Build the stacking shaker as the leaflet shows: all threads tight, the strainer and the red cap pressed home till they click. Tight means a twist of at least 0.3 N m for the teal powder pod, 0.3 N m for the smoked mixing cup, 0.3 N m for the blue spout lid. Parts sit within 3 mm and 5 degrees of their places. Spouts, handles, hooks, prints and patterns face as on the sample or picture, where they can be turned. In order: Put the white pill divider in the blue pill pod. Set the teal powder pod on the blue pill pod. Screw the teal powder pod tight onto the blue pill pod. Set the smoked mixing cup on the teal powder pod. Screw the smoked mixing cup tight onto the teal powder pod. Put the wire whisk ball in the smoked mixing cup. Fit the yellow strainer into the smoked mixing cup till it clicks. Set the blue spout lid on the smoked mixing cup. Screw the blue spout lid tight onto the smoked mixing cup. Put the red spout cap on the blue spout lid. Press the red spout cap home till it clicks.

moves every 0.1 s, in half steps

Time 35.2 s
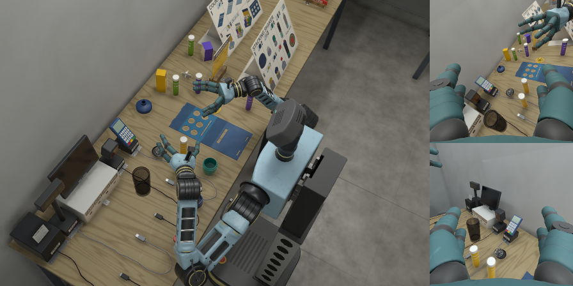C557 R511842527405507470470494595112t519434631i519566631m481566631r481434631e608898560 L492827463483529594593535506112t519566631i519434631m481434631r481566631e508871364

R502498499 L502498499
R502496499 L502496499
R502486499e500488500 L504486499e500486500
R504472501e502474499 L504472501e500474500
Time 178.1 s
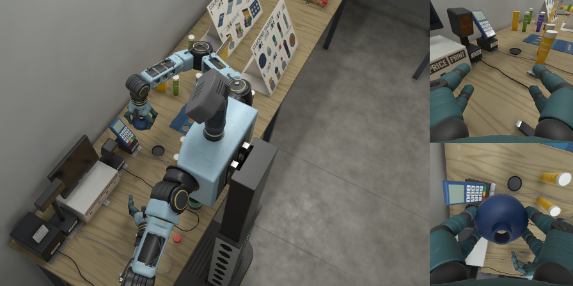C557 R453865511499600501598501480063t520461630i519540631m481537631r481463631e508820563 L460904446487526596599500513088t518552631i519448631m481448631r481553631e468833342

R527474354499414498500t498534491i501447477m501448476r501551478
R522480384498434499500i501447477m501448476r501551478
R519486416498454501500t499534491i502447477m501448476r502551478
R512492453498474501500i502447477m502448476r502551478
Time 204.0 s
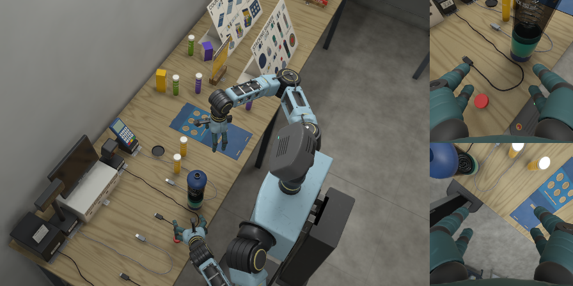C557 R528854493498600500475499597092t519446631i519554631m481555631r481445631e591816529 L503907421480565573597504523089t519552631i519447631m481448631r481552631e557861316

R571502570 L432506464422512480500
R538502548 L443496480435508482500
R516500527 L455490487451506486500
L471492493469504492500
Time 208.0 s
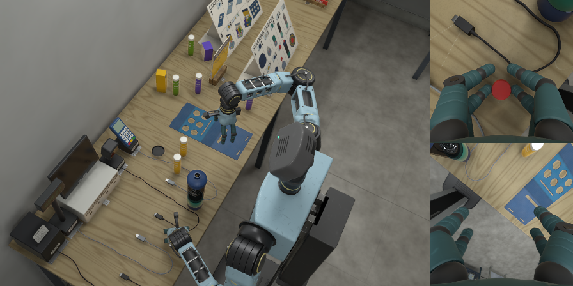C557 R535854501499600501475499597092t519446631i519554631m481555631r481445631e604814530 L493924419492590543599501516015t519515631i519484630m481478631r481522632e540871331

hold
Lt500498499
hold
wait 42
L502484499
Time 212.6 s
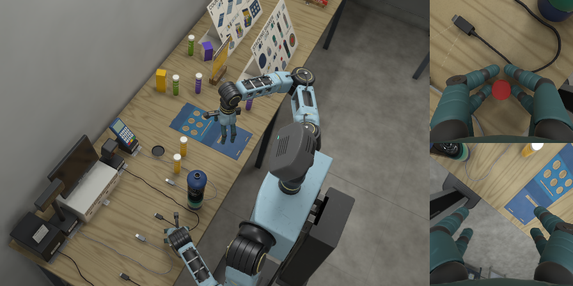C557 R535854501499600501475499597092t519446631i519554631m481555631r481445631e604814530 L493924419492590544599501516005t519511629i519490628m481479631r481522631e540871331

L502464499
L502432506
L504404514500502500500
L509374525500504500500
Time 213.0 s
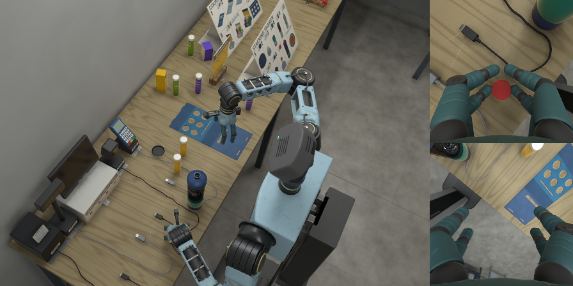C557 R535854501499600501475499597092t519446631i519554631m481555631r481445631e604814530 L493915419492590544599501516005t519511629i519490628m481479631r481522631e538871331

L511352534500506500500
L513338540500508500500
L513334540500508500500
L517332541500510500500e411498591
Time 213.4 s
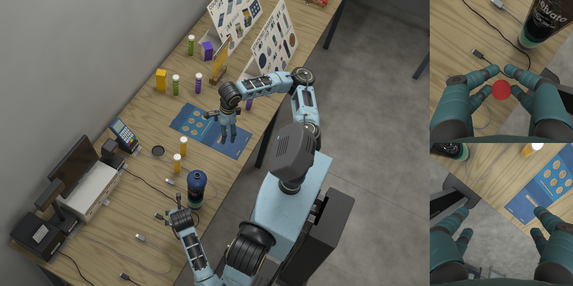C557 R535854501499600501475499597092t519446631i519554631m481555631r481445631e604814530 L494891425494590544599501513005t519511629i519490628m481479631r481522631e531872339

L521332540500510500500e380476584
L527334538499512498500e353448577
L532338535498514499500e341422572
L543342530498518499500e348400572
